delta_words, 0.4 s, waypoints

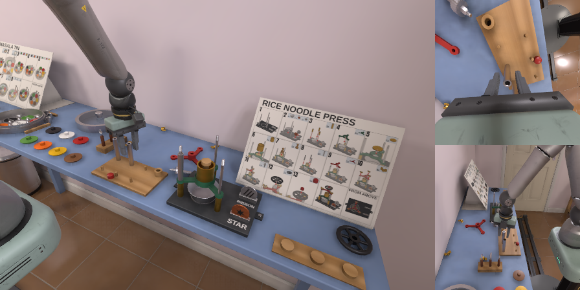R -260 413 620, 0 100 0, -63 0 -77, 34. Base. Camera 490, 5 51 86, 100 -9 0

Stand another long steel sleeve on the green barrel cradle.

R right 0 close 34
